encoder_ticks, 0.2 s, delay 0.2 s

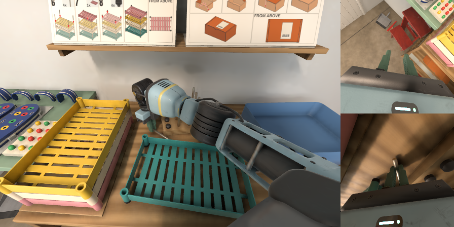R joints 105 6 -67 30 -117 93 -3, 671 -178 20, -10 -5 -99, 42 -91 1, 10. L joints 73 132 -50 137 -87 34 28, 368 494 231, 61 5 -79, 8 -100 0, 35. Torso joints 353. Base. Head -27 40. Camera 208 -38 513, 68 -35 -64, -45 -89 0
3247,2113,1285,2392,722,3112,2016,10,2873,3545,1474,3602,1060,2430,2370,35,353,0,0,2048,1741,2504

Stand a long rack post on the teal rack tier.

3264,2176,1302,2534,741,3164,2067,0,2873,3545,1474,3603,1059,2430,2371,35,353,0,0,2048,1742,2505
